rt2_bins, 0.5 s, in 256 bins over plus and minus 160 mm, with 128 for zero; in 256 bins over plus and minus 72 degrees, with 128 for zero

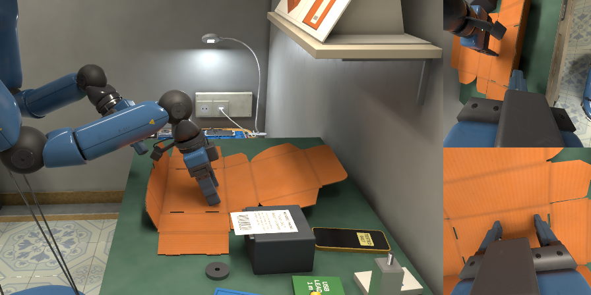R 610 -107 19, 36 0 -93, 0 -100 0, 70. L 439 -4 84, 57 -47 -68, -76 1 -64, 0. Base. Camera 562 -1061 542, 7 92 -40, 100 -7 1

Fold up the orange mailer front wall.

0 128 128 128 128 128 128 65 129 136 136 150 142 141 163 128 128 128
